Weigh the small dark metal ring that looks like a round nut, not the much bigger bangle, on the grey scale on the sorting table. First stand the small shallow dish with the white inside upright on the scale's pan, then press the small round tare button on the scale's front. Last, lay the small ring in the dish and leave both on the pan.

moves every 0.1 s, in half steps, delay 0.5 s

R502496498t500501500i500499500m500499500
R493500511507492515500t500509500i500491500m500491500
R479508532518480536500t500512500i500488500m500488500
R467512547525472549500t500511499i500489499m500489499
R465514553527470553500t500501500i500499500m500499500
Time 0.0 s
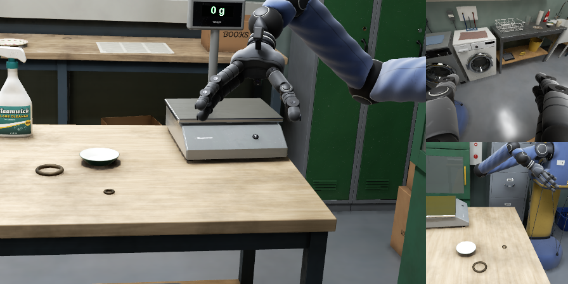C518 R519592582483551415403505522152t500408677i515590678m485590678e610603710

R464514555529468553500t500512503i500491502m500491502e514436520
R465514553531468553500t500501500i500498500m500498500e512436517
R462512555533466552500t500501499e501456508
R462514555533464550500t500502500i500498500m500498500
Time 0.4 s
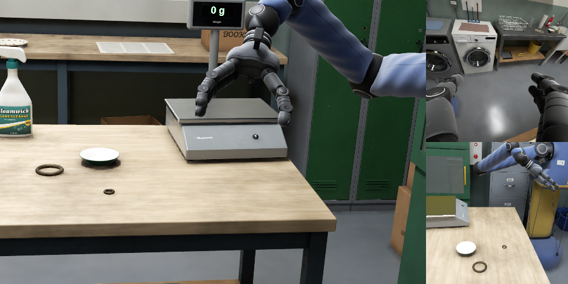C518 R514594589482556419402482509135t500420677i515578678m485578678e610596712

R465514553533462548500t500517502i500487502m500487502
R465516553534460546500t500504500i500497500m500497500
R465514553534458546500t500494498i500505499m500505499
R465514553536458544500t500489498i500509498m500509498
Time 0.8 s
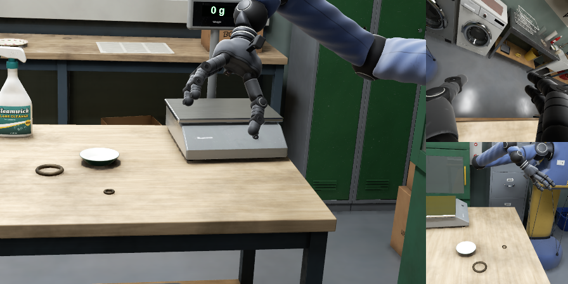C518 R507598600478564426415450482126t500425678i515574679m485574679e611587714

R465514553536458542500
R463514553536456540500
R463514551536454538500e481480494
R463514551537454536500e488468499
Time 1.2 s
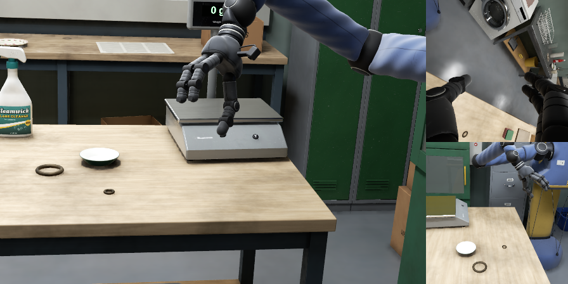C518 R497602614474573436452433443118t500429678i515570679m485570679e607584713

R465512551537456534500e494464501
R469514547535456530500e492468499
R469512545533458527500e492470499
R469512545534458525500e494470499
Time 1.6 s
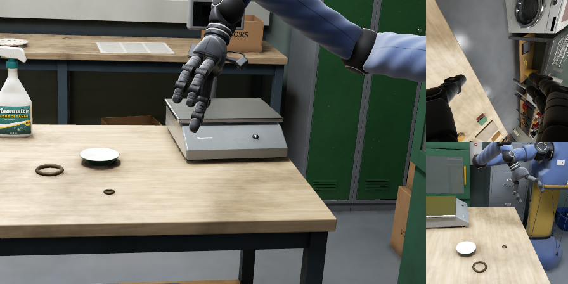C518 R489606626472580446495443418130t500423677i515575678m485575678e603582711

R469512547534456525500e488478497
R467510549536452526500e484482494
R465514551538450524500e486478495
R463516553540448522500e483478492
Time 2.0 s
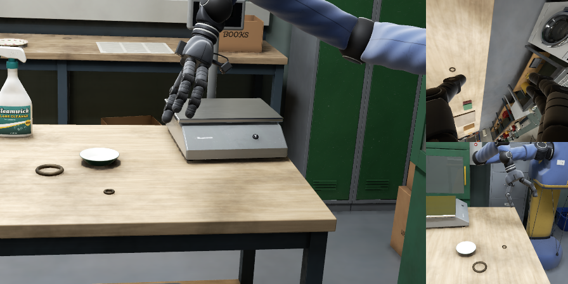C518 R482609636470584456531465412130t500423677i515576678m485576678e601576711

R463514551540448520500e479484490
R463514551540448518500e479484490
R463514551541448516500e477490488
R463514551541446514500e477492486
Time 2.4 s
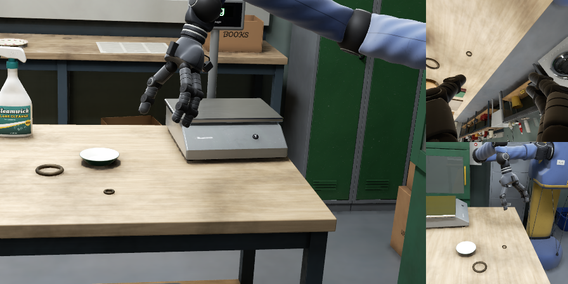C518 R473613649467589468568499427130t500423677i515576678m485576678e598569710

R465516551541446512500e481484490
R463514551541444510500e479478488
R463514551541444508500e477476486
R463516551542444506500e474470483
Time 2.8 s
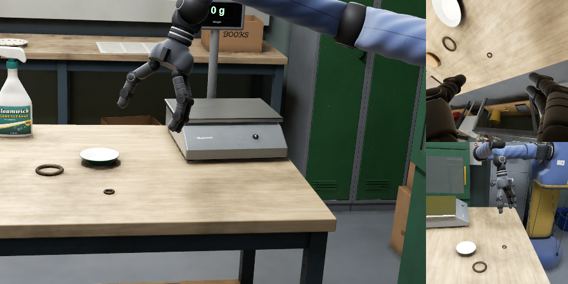C518 R465617660466592479588523458130t500423677i515576678m485576678e594566709

R463514551542446504500e474478483
R463514551542446502500e470490481
R465520551542444500500e470496481
R463522549542444498500
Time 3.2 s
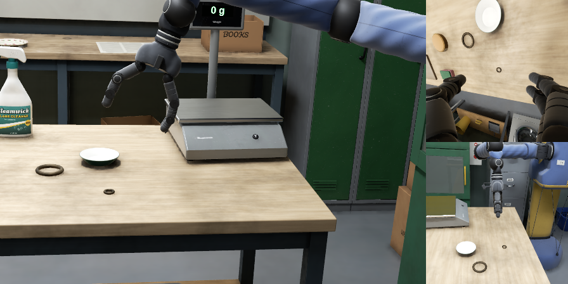C518 R456622673465593493593536512130t500423677i515576678m485576678e589560705

R463524549543446496500
R463528551539452494500
R463534553531460495500
R460548554518476498500
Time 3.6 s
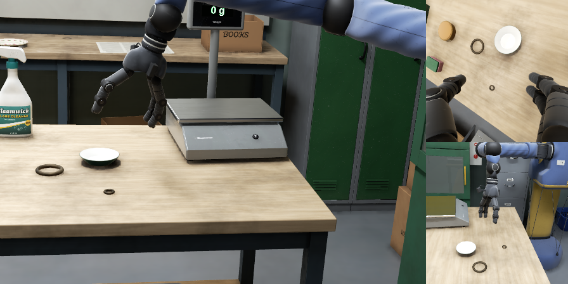C518 R449625684464593505580528553130t500423677i515576678m485576678e585557703

R460558554
R468558543
R479548530
R488532515
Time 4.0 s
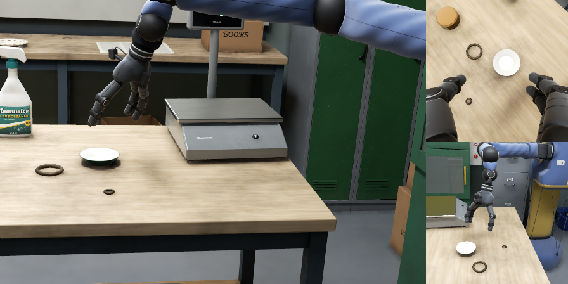C518 R440631696464592518554505584130t500423677i515576678m485576678e579556699

R495520508
hold
hold
R502496496
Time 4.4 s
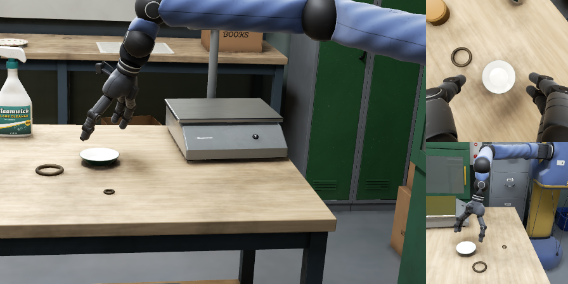C518 R432645708464591520548500588130t500423677i515576678m485576678e572560694

hold
hold
hold
hold
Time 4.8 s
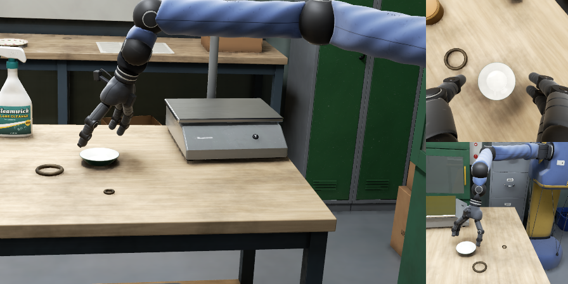C518 R431648710464591520548500588130t500423677i515576678m485576678e571562693

R504492496
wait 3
R500526500t500502500i500499500m500499500
R496554502502500502500t500506501i500496501m500496501
R496562502t500502500i500498500m500498500
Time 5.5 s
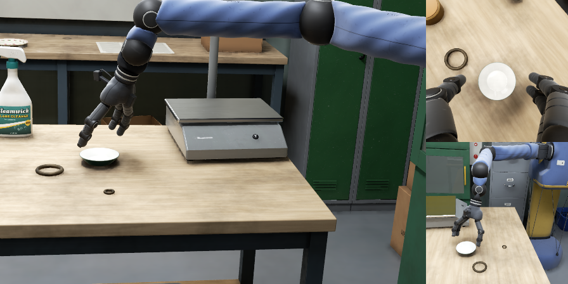C518 R431648709464591520548500588130t500423677i515576678m485576678e571562694

R500550500t500505501i500496501m500496501
R504534498500498500500t500510501i500492501m500492501
R504518496t500515501i500489501m500489501
Rt500495499i500503499m500503499
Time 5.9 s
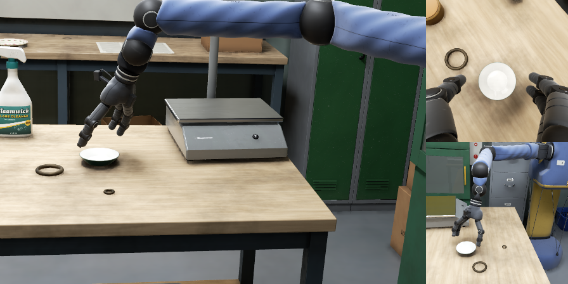C518 R431649709464591520548500588129t500424677i515575678m485575678e571563693

hold
R502500498t500489498m500508499
Rt500496499m500505499
Rt500507500i500496500m500497500
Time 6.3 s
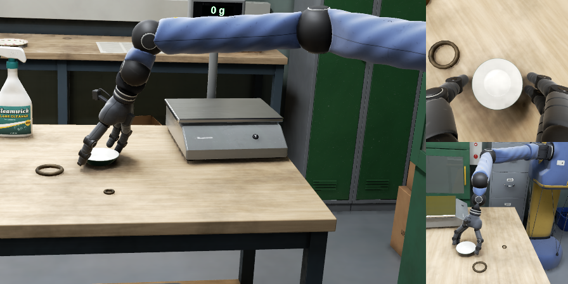C518 R430662710463591520548500588117t500431678i515570679m485570679e570567693

Rt500509500i500495500m500495500
Rt500506500i500495500m500494500
Rt500501500i500495500m500494501
Ri500495500m500494501
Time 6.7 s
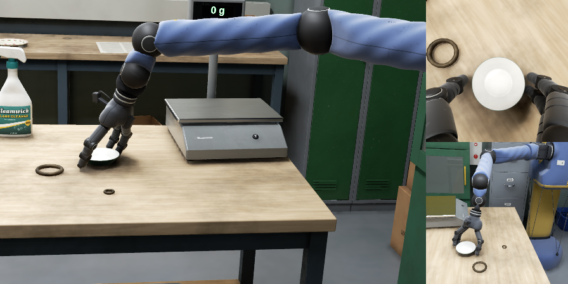C518 R430663710463591520547499588123t500427677i515572678m485572678e570568693

Ri500495500m500493501
Rt500502500i500495500m500494500
Rt500503500i500495500m500494500
Ri500499500m500494500
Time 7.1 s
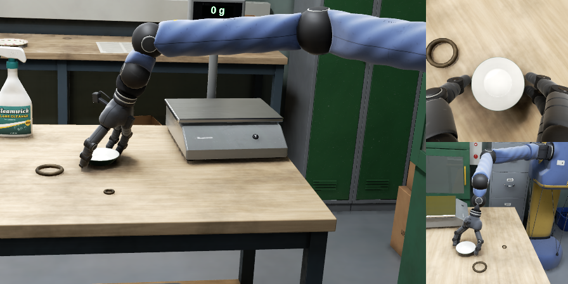C518 R430663710463591521547499588113t500433677i515567678m485570678e570568693

Rt500503500m500493501
hold
Rt500498500i500501500m500493501
hold
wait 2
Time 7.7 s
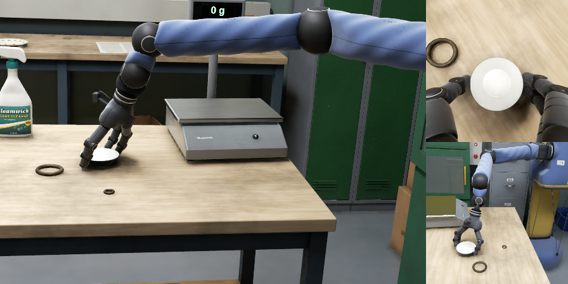C518 R430663710463591521547499588105t500436677i515562678m485565678e570568692

Rm500494500
Rm500499500
Rt500506500i500496500m500496500
Rt500511500i500492500m500492501
Rt500514500i500489500m500489501
R502492498
R504472498t500512500i500489500m500488500
R508446501m500489500e500478502
R519418510500504502500
R530400519500506500500
R542398526500508500500
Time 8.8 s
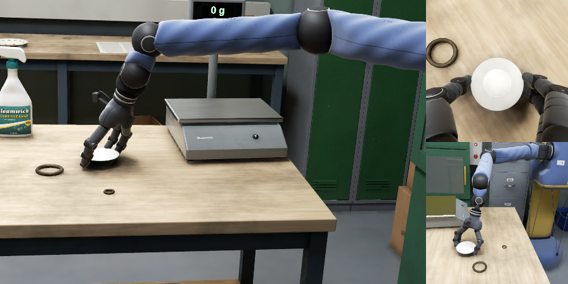C518 R430663710463591521547499588101t500438677i515561678m485562678e570568692

R545402531500510500500
R552410539500512500500
R560420542500512498500
R571438549500512498500
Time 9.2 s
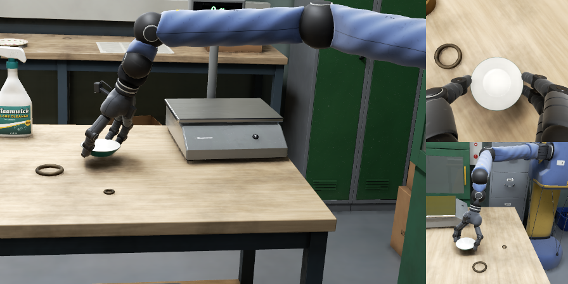C518 R433651712463590521549500587100t500438677i515560678m485561678e574561696

R579454556500512498500
R584474561500512498500
R586486563500512500500
R588494563500512500500
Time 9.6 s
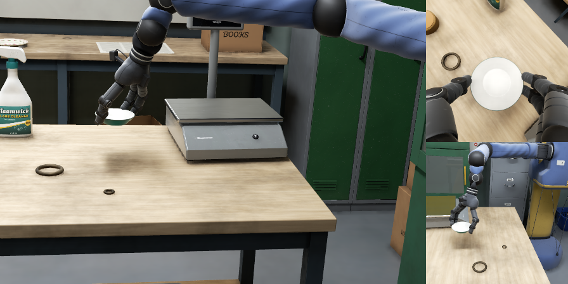C518 R441633718464590523554500584100t500438677i515560678m485561678e581557701

R588496563500512498500
R588496561500512498500
R588496561500512498500
R588496563500512500500
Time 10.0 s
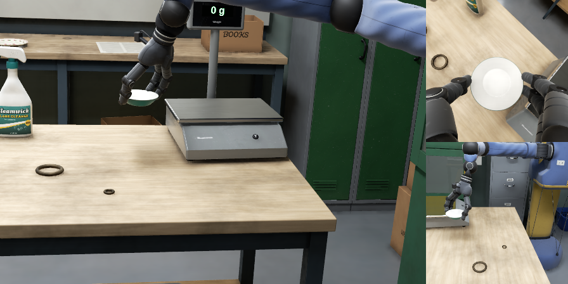C518 R460624732467590527562500578100t500438677i515560678m485561678e598557710

R586498561500512500500
R586504561500512500500
R583510559500510500500
R569524549500506498500
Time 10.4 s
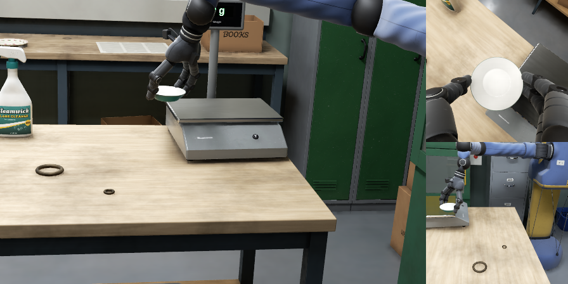C518 R478624746469590530569500573100t500438677i515560678m485561678e614560717

R551536533500504498500
R527536515
R510528503
R504518498
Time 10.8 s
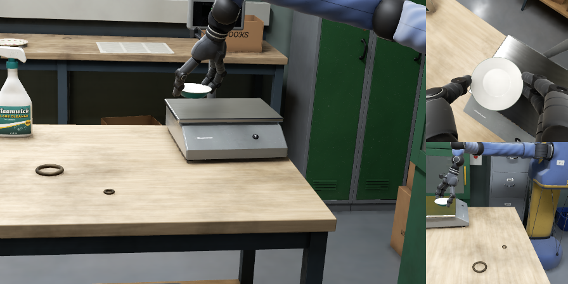C518 R497625760472590532575500566100t500438677i515560678m485561678e629563721

R504510498
hold
R504496498
hold
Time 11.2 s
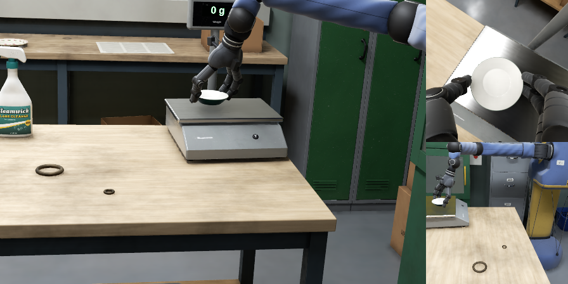C518 R505632766473591533576499564100t500438677i515560678m485561678e635564723

hold
hold
hold
Rt500510501i500492501m500492501
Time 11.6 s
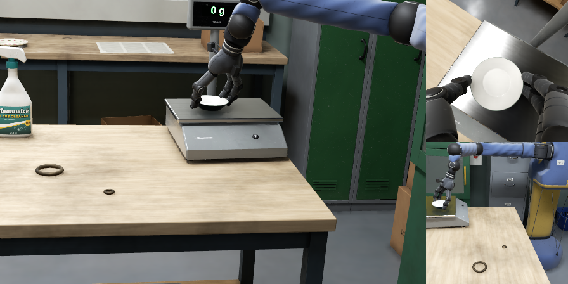C518 R506636767473591533577499564100t500438677i515560678m485561678e636564723

Rt500501503i500502503m500500502
Rt500485503i500511503m500516503
Rt500477501i500525500m500521501
Rt500476498i500526498m500524498
hold
Rt500493498m500508498
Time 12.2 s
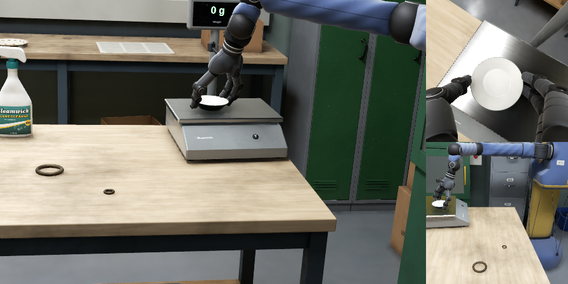C518 R506636767473591533576499564102t500437678i515561679m485562679e635564723

Rt500496498
Rt500497499
R502482496t500508500i500492500m500492500
R503454494t500513500i500488500m500488500
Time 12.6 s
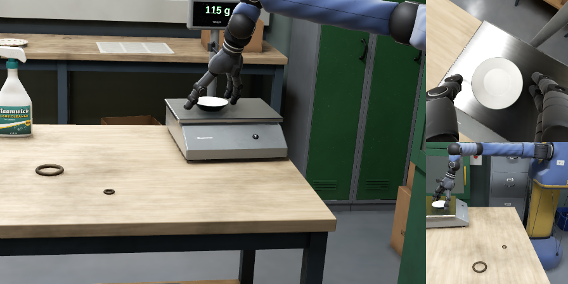C518 R506636767473591533576499564152t500411678i515589679m485588679e635564723

R505446490i500489500m500489500
R509464487t500508499i500490499m500490499
R510482485500500502500t500507500i500497500m500496500
R510488485i500497500m500496500
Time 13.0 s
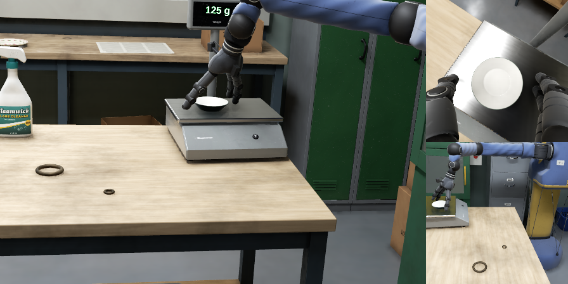C518 R506635767473591533576499564152t500410677i515588679m485588678e635564723

R510486485502500500500t500498501i500497500m500497500
R510486483502500500500t500508502i500487501m500488501
R508486483t500501500i500501500m500499500
R510486485t500513501i500493501m500492501
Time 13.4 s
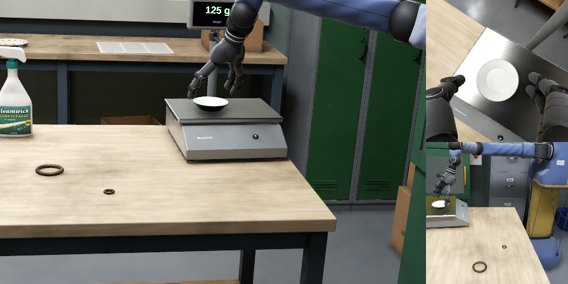C518 R507627765472590533576500564127t500424677i515574678m485573678e636564723

R510486485502500500500t500498498i500504499m500505499
R510486485502500502500
R510488485
R517488474502500502500e514494501
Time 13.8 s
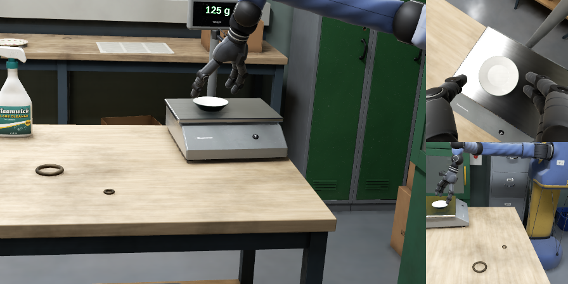C518 R508625762472590534576500564115t500429678i515567679m485567679e638564723

R532492443508502505500t500499500
R547496414511502509500
R556500401513500511500
R556502401513500511500
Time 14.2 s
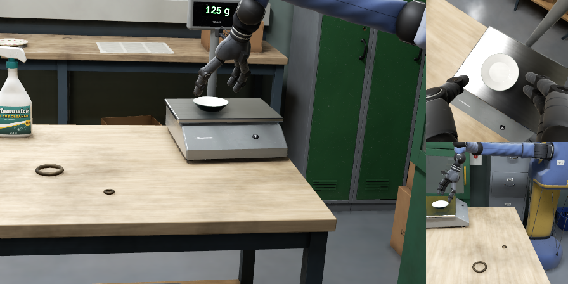C518 R510623759471589535577500564119t500429677i515570678m485570678e640564723

R554508403511502509500
R550514407509502509500
R545530414509502507500
R535544431506500505500e516486500
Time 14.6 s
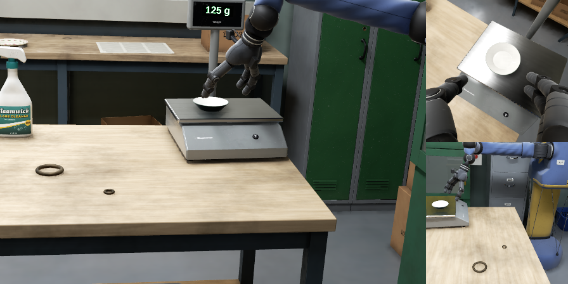C518 R517623746467585541577499564121t500427676i515571678m485571678e648564724

R518550464502500502500e508480501
R505548490e508484499
R498534502e504492500
R498518502e504496500
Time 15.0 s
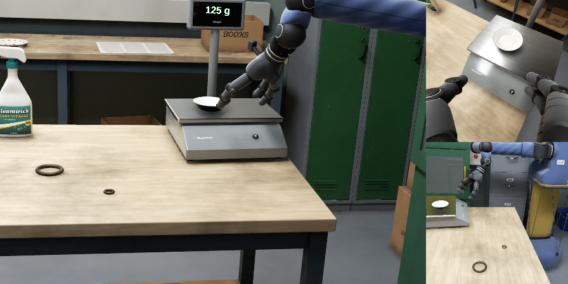C518 R528626724461577550578500562122t500427676i515571678m485571678e659563725

Re508496499
hold
hold
R502498498
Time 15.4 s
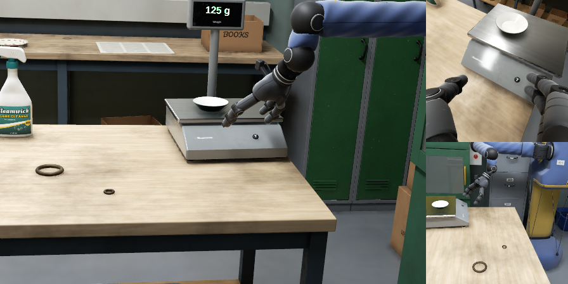C518 R530637720460576551578499562122t500427676i515571678m485571678e660560725

R502498498
hold
hold
R502496498
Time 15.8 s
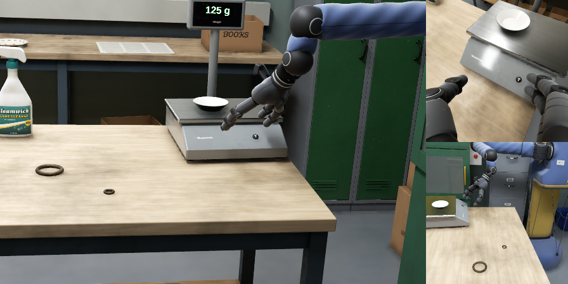C518 R530638720460576550578500562122t500427676i515571678m485571678e660559725

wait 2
R481514506
R462532514
R466536515
R485528513
R497516510
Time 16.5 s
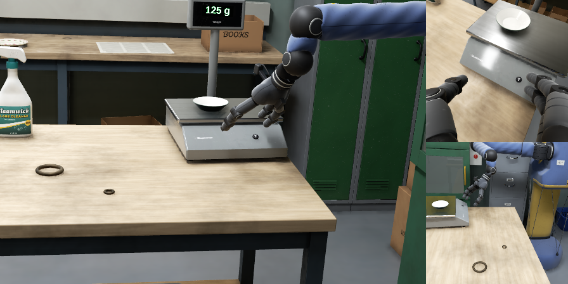C518 R530638721460577550578500562122t500427676i515571678m485571678e660559725

R501508506
hold
hold
R502498498
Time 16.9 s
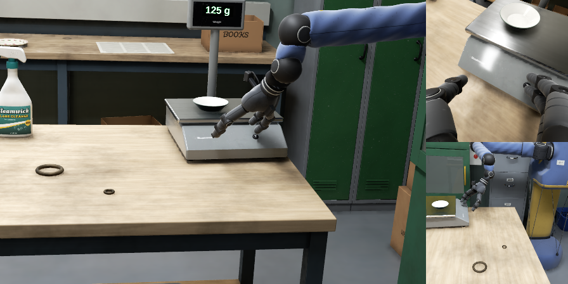C518 R523645724461577550578499562122t500427676i515571678m485571678e655560725

hold
hold
R502500500m500500501
R502502500
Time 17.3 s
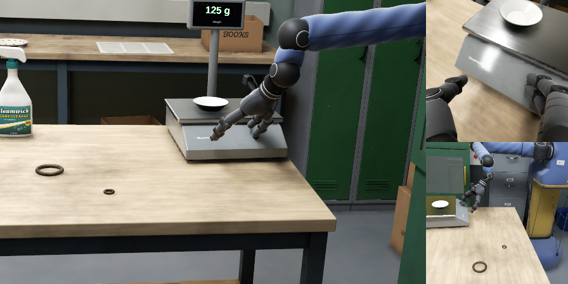C518 R523647725460577551578499562122t500427676i515571678m485571678e655560725

hold
Rm500501500
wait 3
Rm500502500
Re510490499
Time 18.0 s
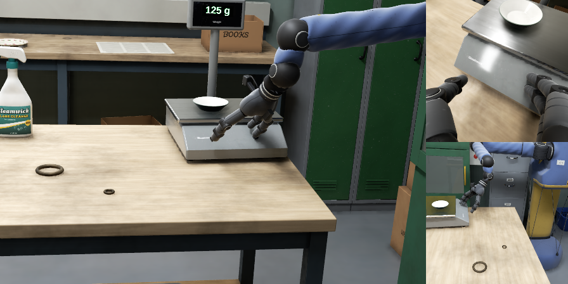C518 R523647725461577551578499562121t500427676i515571678m485571678e655560725

Re508482499
hold
Re508484499
hold
Rm500502500e506480499
hold
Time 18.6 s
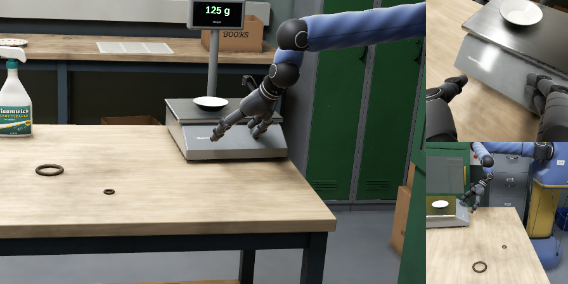C518 R523647725461577551578499562121t500427676i515571678m485571678e654558725

R502500500m500502500e506480499
Re506476499
hold
Rm500503500e508478497
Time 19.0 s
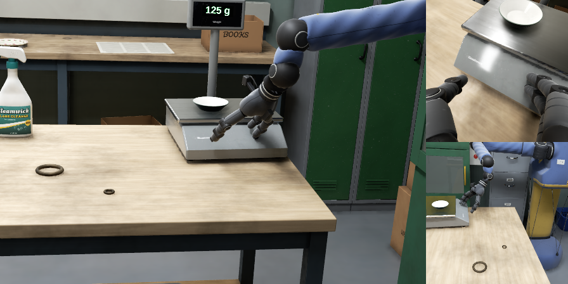C518 R523647725461577551578499562121t500427676i515571678m485571678e654556725

hold
Re506470497
hold
Re506476499
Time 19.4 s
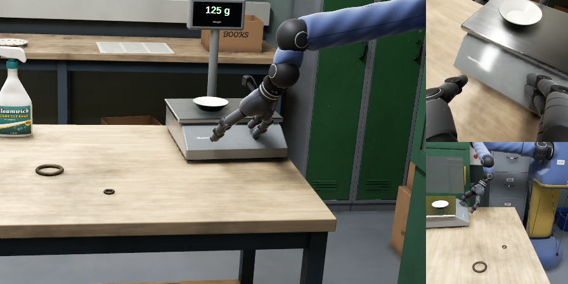C518 R523647725461577551579499562121t500427676i515571678m485571678e653553724

Re504470496
hold
Re504476496
hold
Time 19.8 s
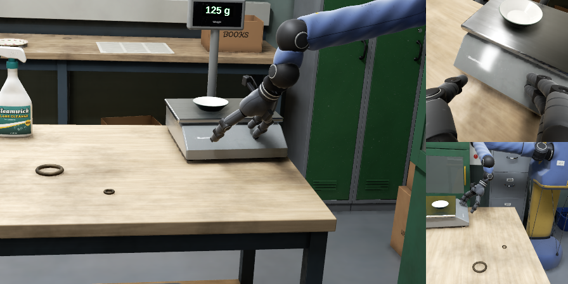C518 R523647725461577551579498562122t500427676i515571678m485572678e652549724

Re502470496
hold
Re502472496
Re501468494
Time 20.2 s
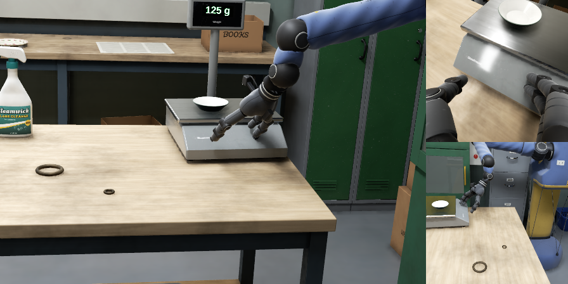C518 R523647725461577551579499562122t500427676i515571678m485572678e651545723

hold
Re502476496
Re497466494
hold
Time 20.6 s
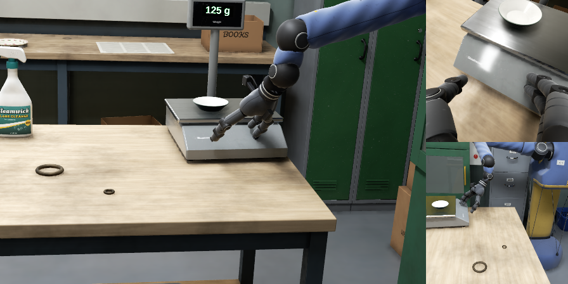C518 R523647725461577551579499562122t500427676i515571678m485572678e650542723

Re499470494
Rm500502500e497464492
R502502500e497464492
Re497468492
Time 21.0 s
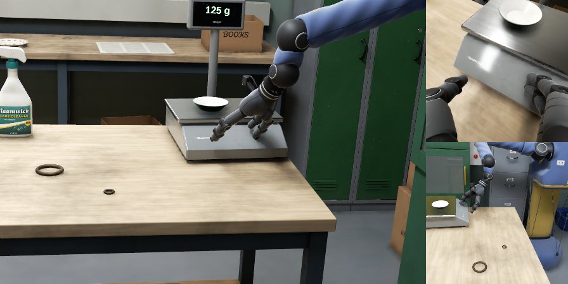C518 R523647725461577551579499562122t500427676i515571678m485571678e649537722

Re495468491
Re491460489
Re491460489
Re493464489
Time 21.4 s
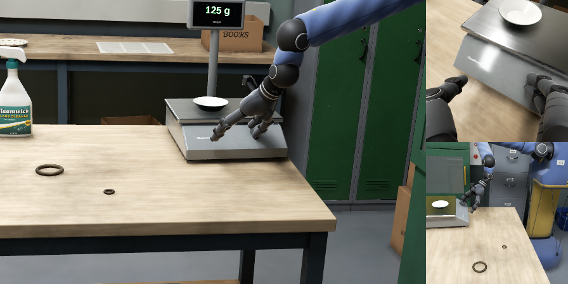C518 R523647725461577551579499562122t500427676i515571678m485572678e647531720

Re491468489
Re489464487
Re489464487
Re489464487
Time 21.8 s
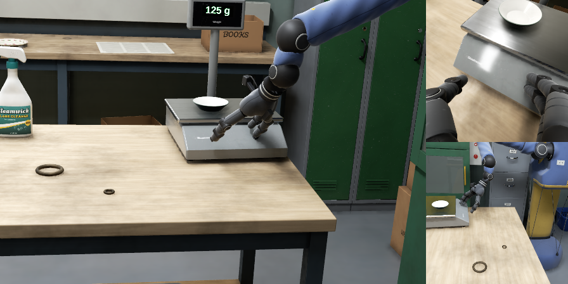C518 R523647726461577551579498562122t500427676i515571678m485571678e644525719

Re487468487
Re482458482
Re482460482
R502502498e482464482
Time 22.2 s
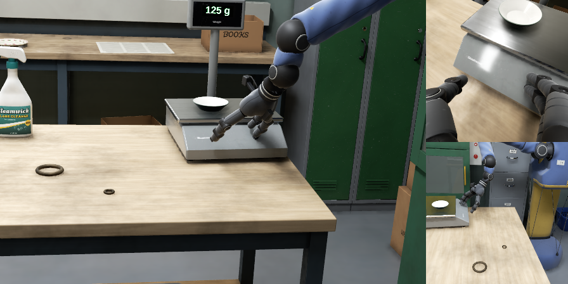C518 R523647725461577551579498562122t500427676i515571678m485571678e641519716

Rm500501501e482466482
Rt500502500i500498500m500499501e482468482
R501482486t500510500i500490500m500490500
R501458468t500512500i500488500m500489500
